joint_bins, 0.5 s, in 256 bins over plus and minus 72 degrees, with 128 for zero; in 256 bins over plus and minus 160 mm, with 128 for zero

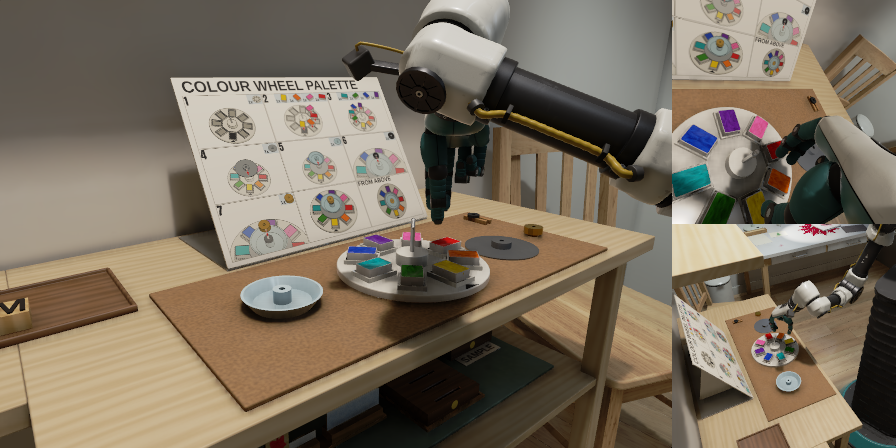R joints 3 17 111 -19 -103 70, 377 -404 107, -1 0 -100, 24 -97 -1, 48, tips 15 15 125, 24 78 126, 6 79 126, -10 40 66, -21 39 59. Torso joints 386. Base. Camera 236 162 256, 43 -86 -29, -89 -45 -1

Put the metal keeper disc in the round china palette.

109 168 119 165 143 165 128 128 128 128 128 128 128 128 128 128 128 128 128 128 128 128 128 128 128 128
